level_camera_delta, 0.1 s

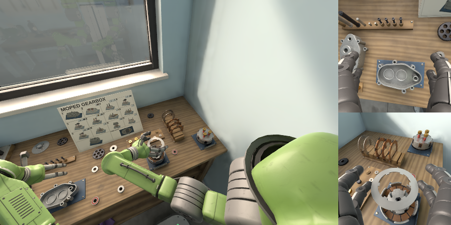R -70 620 375, 58 49 65, 74 2 -67, 114, tips 18 -65 147, 18 65 147, -18 53 149, -18 -54 149. L -554 607 197, -29 91 30, 89 15 43, 126, tips 18 74 147, 18 -74 147, -18 -74 147, -18 74 147. Base. Camera 772, 0 72 70, 100 0 0

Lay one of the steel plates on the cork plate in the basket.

R495543486506488492500t500500500m500495501r500505501 L500500500 B500500500
